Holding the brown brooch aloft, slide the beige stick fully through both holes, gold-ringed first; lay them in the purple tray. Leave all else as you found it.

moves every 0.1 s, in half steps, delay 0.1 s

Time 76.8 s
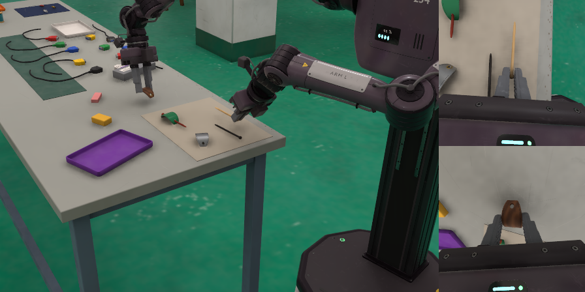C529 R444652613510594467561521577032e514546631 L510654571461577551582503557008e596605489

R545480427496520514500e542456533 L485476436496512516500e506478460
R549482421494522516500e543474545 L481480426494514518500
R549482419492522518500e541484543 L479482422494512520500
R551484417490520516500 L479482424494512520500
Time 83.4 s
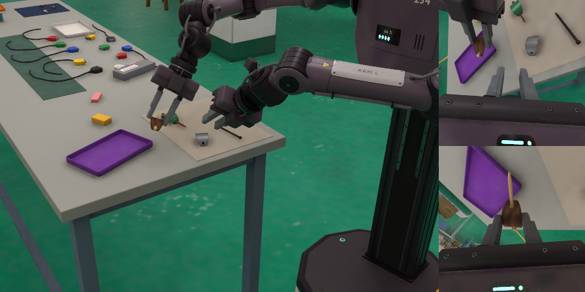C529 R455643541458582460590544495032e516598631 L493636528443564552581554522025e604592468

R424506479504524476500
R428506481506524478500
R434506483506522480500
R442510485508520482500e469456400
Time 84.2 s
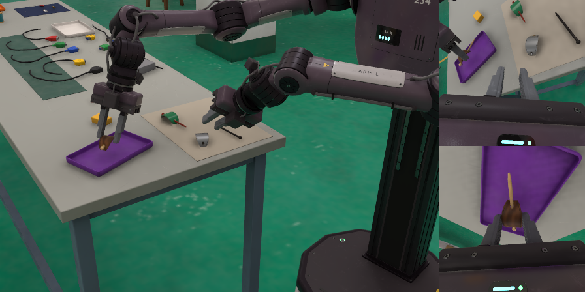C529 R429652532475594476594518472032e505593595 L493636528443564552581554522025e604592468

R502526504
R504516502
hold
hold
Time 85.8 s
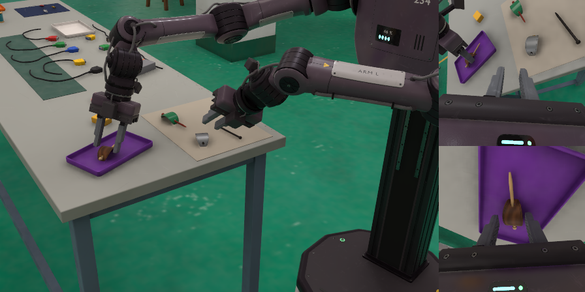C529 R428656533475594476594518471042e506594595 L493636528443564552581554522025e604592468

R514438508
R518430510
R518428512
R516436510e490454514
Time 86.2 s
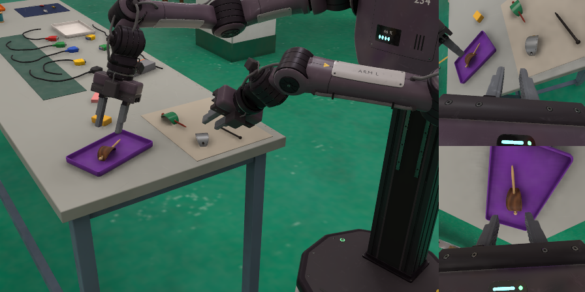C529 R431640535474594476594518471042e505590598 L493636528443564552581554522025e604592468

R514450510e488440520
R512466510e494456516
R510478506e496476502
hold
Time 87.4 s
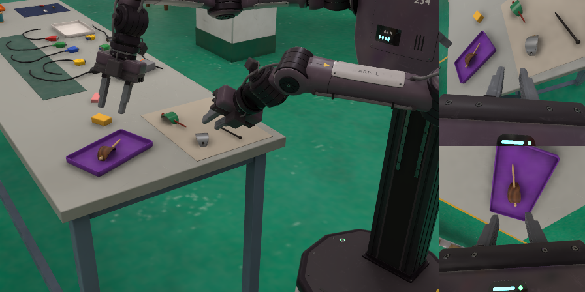C529 R433632537475594476594518471042e503580603 L493636528443564552581554522025e604592468

hold
hold
hold
hold
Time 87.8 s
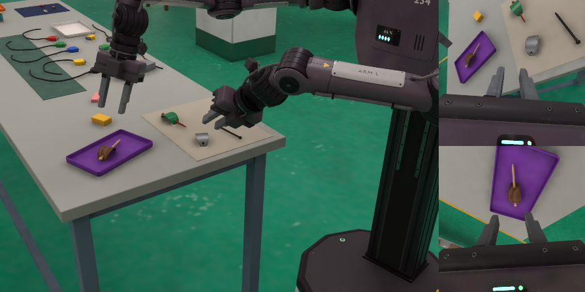C529 R433632537475594476594518471042e503580603 L493636528443564552581554522025e604592468

done
